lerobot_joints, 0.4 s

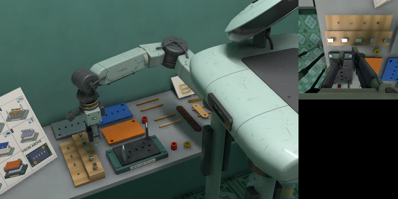R joints -12 107 -85 101 -71 91 16, 438 447 894, -1 -1 -100, 99 13 -1, 20. Torso joints 594. Base. Camera -632 519 1774, 80 -21 -57, -29 -96 -5
{"j1.pos": -11.9, "j2.pos": 107.1, "j3.pos": -85.3, "j4.pos": 100.8, "j5.pos": -71.4, "j6.pos": 91.3, "j7.pos": 16.4, "grip.pos": 17, "t1.pos": 594.1, "forward.pos": 0.0, "left.pos": 0.0, "turn_left.pos": 0.0}

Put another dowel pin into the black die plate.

{"j1.pos": -25.3, "j2.pos": 103.6, "j3.pos": -91.6, "j4.pos": 84.5, "j5.pos": -75.8, "j6.pos": 89.5, "j7.pos": 12.3, "grip.pos": 17, "t1.pos": 594.2, "forward.pos": -0.1, "left.pos": -0.1, "turn_left.pos": 0.0}
